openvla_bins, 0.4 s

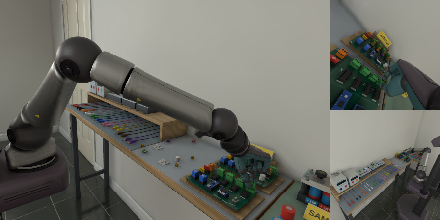R 249 208 582, 18 97 14, 78 -23 58, 0, tips 15 36 124, 16 57 126, 7 44 65, -10 41 58, -21 40 52. Base. Camera 375, 6 -97 -24

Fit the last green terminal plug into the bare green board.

128 127 128 132 125 134 0 128 128 128 128 128 128 128 129 127 127 129 128 128 128 128 128 128 128
